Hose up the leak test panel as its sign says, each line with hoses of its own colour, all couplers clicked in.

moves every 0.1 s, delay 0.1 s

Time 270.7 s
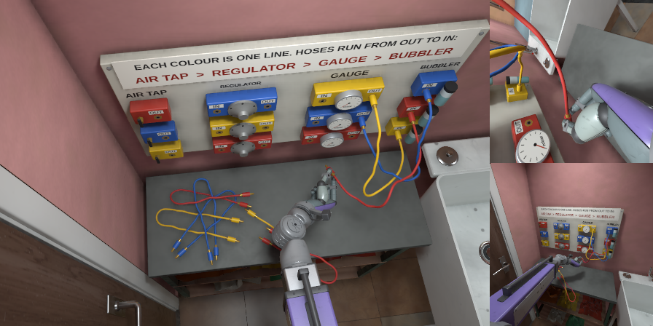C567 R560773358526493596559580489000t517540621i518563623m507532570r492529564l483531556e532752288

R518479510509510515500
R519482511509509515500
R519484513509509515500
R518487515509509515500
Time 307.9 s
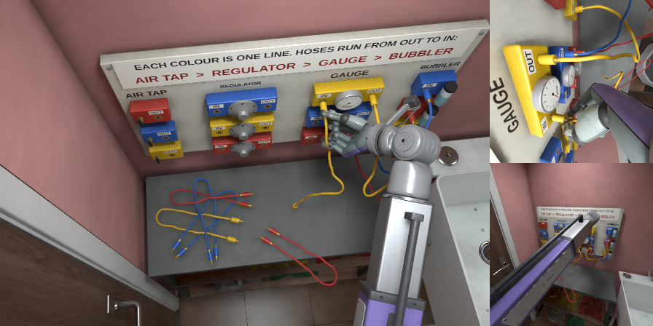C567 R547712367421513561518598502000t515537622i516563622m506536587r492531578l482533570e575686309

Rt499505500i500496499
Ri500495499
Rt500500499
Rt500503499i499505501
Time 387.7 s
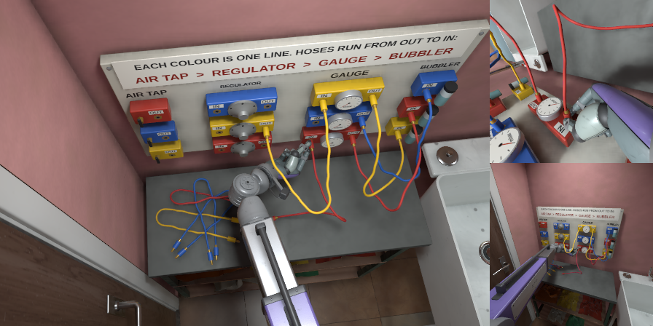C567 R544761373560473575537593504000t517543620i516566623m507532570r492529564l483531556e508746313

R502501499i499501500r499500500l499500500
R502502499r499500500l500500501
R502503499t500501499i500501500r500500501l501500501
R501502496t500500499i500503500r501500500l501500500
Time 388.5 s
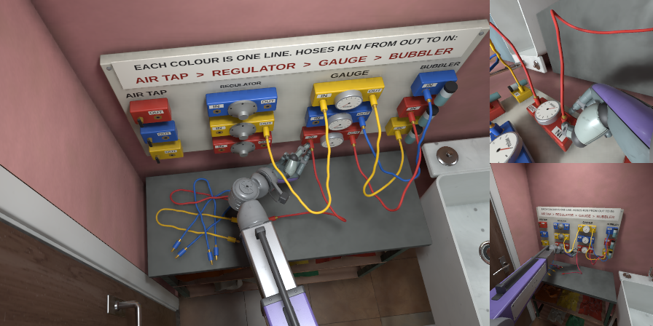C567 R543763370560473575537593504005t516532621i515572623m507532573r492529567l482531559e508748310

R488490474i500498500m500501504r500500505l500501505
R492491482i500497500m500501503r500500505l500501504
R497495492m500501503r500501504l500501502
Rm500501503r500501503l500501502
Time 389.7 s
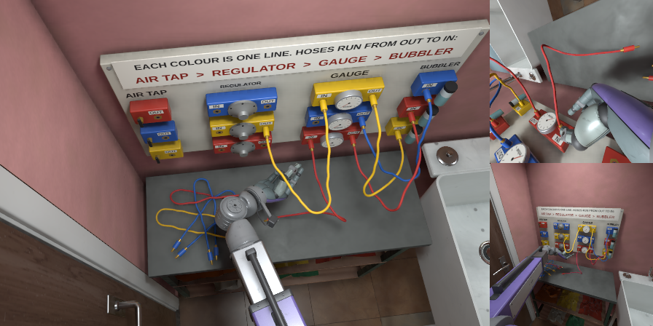C567 R536763356568477569526596506010t515527622i515568623m507536587r492531578l481532570e502745299

R494512494506510517500
R495513495506510516500
R494515495506511516500
R494516495506511516500
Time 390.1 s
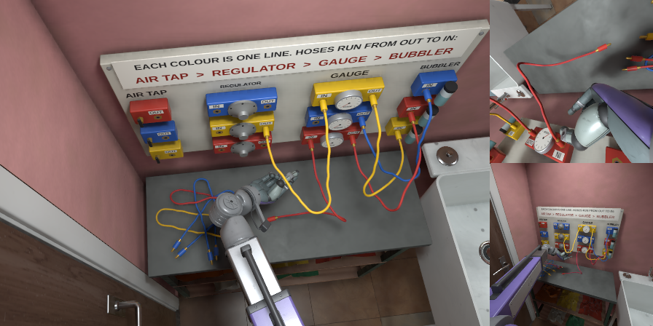C567 R534769353581488557506599513010t515527622i515568623m507536587r492531578l481532570e500744301

R494516495506511517500
R495517495506511517500
R495517495506512516500
R494518494506512516500
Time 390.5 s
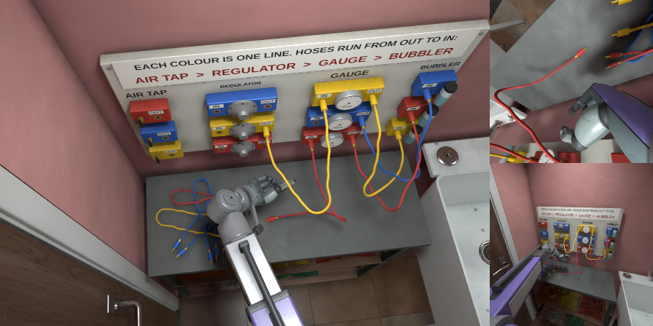C567 R531777351590503543486596523010t515527622i515568623m507536587r492531578l481532570e499744303

R494517494505512516500
R495517495505512516500
R495517495505512516500
R495518495505513516500
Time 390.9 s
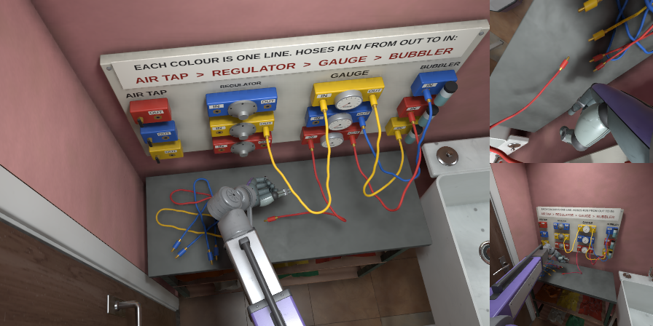C567 R529785348594521528470589534010t515527622i515568623m507536587r492531578l481532570e499745305

R496517495505513515500
R496516495505513515500
R496515494505512515500
R496514495505513515500
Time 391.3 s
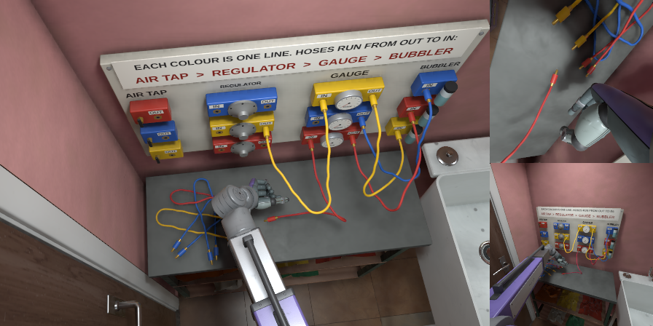C567 R526793346591539513460579547010t515527622i515568623m507536587r492531578l481532570e501746306

R497513495504513515500
R498512496504513516500
R498511495504513516500
R499510495504514515500
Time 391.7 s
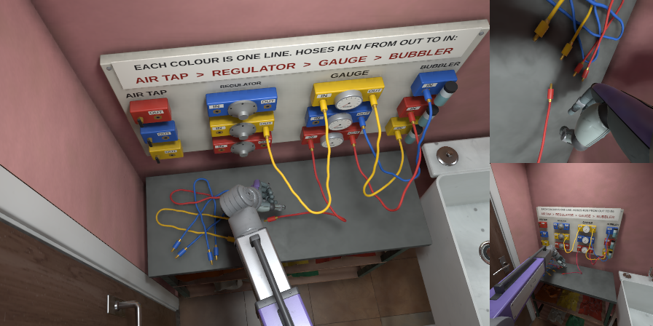C567 R524799343582557500454566559010t515527622i515568623m507536587r492531578l481532570e505747307

R500509496504514515500
R500508496504514515500
R500506496503513515500
R501505497503513514500
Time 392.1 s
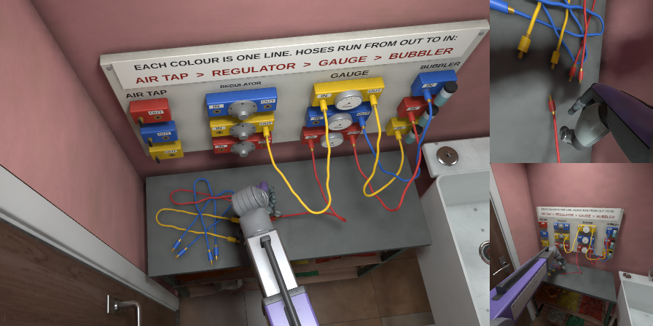C567 R523804341568573489455553572010t515527622i515568623m507536587r492531578l481532570e511747306

R502504497503514514500
R502503497502514515500
R503501497502514515500
R503500498502514515500
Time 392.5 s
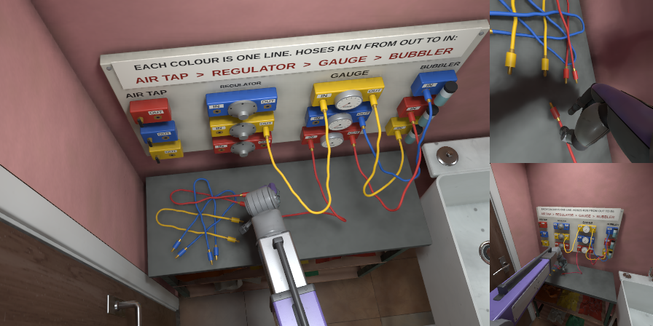C567 R523806340548585480460542582010t515527622i515568623m507536587r492531578l481532570e518747305

R504499498502515515500
R504498498502514514500
R505496498502514514500
R505495498501514515500
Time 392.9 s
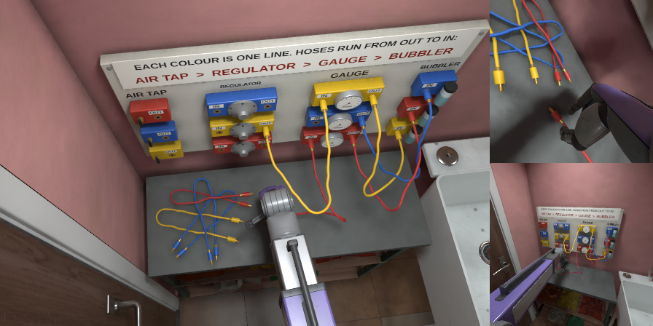C567 R523806339526593475470532590010t515527622i515568623m507536587r492531578l481532570e526746304

R506495499501515515500
R506495499501515514500
R506494499500514514500
R505495499500512513500
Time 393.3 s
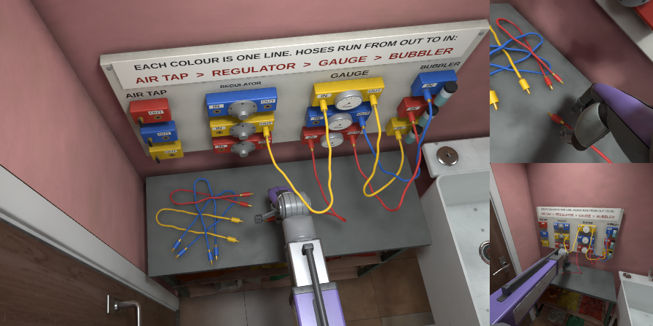C567 R524804339501597474484526595010t515527622i515568623m507536587r492531578l481532570e534745302

R505497499500510511500
R504501498500508508500
R502502498500506506500
hold
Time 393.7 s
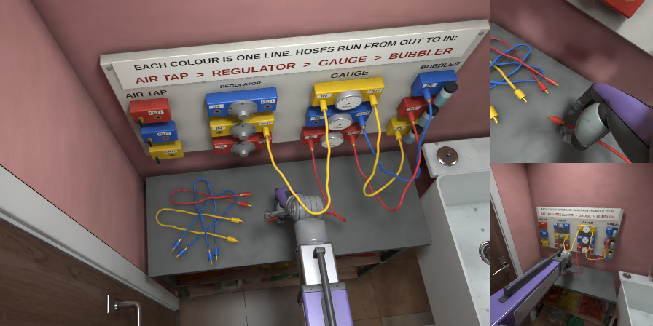C567 R525804339484595475493524597010t515527622i515568623m507536587r492531578l481532570e540746300

hold
hold
R500504499504499501500
R500508499508497502500
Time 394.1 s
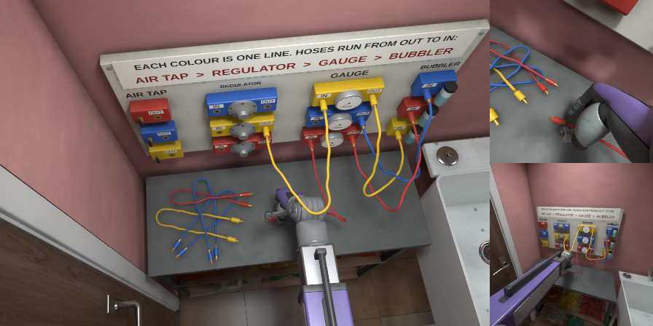C567 R525804339482595476494524597010t515527622i515568623m507536587r492531578l481532570e541746299

R500511498510496503500
R499511498511497503500
R498515498510497503500
R497516498507498502500
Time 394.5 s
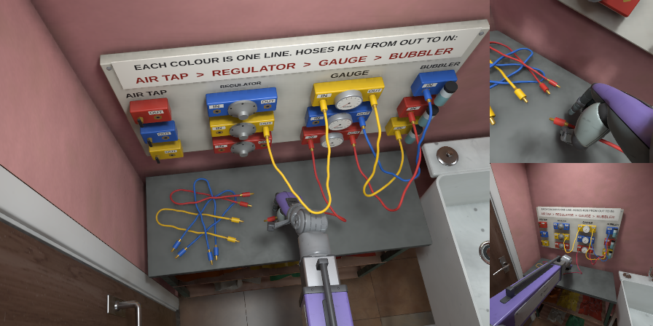C567 R524809339479597488489510599010t515527622i515568623m507536587r492531578l481532570e543752294

R497516498
R497514498
R498508499
hold
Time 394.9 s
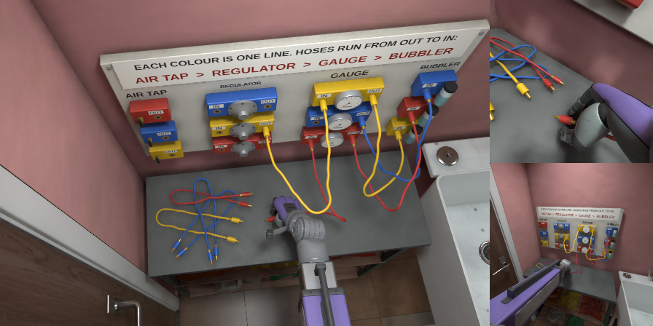C567 R523815338478597492488505599010t515527622i515568623m507536587r492531578l481532570e543758291

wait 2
Rt500503500i500495499
Rt500505500i501494499
Ri500496499
Rt500504500i500501500
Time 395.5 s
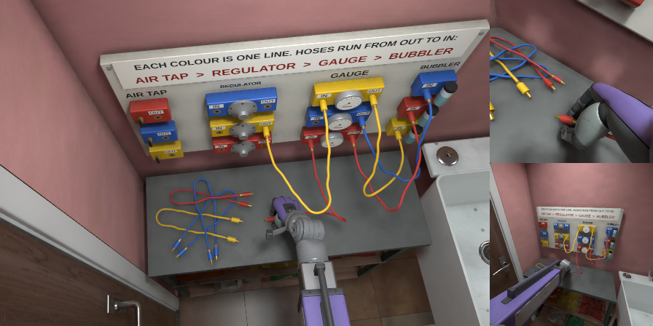C567 R523816338478597492488505599004t515530622i516563622m507536587r492531578l481532570e542759291

Rt500504500
Rt500504500i500503501
Rt499504500i499507501
Rt499504500
